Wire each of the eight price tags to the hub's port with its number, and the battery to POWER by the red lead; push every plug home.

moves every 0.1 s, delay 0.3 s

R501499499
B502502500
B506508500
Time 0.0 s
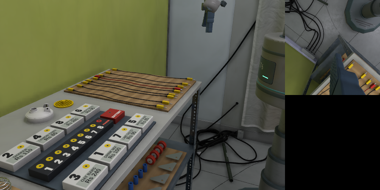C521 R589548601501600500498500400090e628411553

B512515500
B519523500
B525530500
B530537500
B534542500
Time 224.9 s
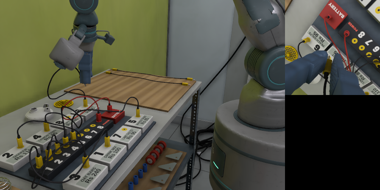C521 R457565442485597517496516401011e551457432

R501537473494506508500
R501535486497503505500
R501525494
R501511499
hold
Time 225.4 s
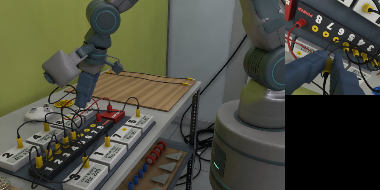C521 R457579421468594509478501402011e550458427

R502499501
hold
R501499500
hold
hold
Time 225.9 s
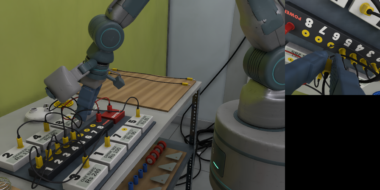C521 R458584420467594508478501402011e548459426

hold
R500510501499501501500
R499520502498501502500
R499521502499500502500
R500515502
R501510501
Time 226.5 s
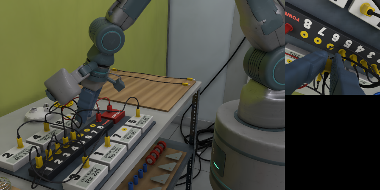C521 R457588420466594507477499403011e545461426

R501507501
R501506500
R501506500
R501504500
hold
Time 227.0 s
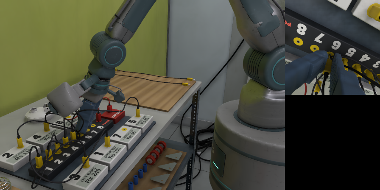C521 R457595421465593507477499403011e542463426

R501501501
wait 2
R501504501
R501507501
R501509501500500498500
R501508501499500496500
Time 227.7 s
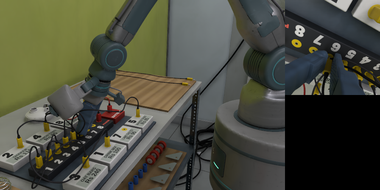C521 R457596420465593507477499403010e541464425

R502509501498500492500
R503509501497500488500
R504510500497500485500
R504511500496500485500
R504511500497500492500
